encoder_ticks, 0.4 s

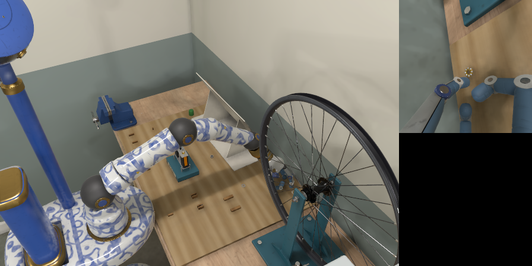R joints -2 63 -1 64 -59 40 -84, 766 -122 41, 43 -56 -71, -44 55 -70, 9, tips 0 0 147, 16 10 108, -16 10 108. Torso joints 582. Base. Camera 87 -810 1140, 29 69 -66, 90 -43 -4
2021,2762,2033,2775,1375,2505,1096,9,0,0,147,16,10,108,-16,10,108,582,0,0,2048

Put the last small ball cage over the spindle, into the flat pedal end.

2023,2764,2032,2773,1373,2500,1098,10,0,0,147,16,10,108,-16,10,108,582,0,0,2048
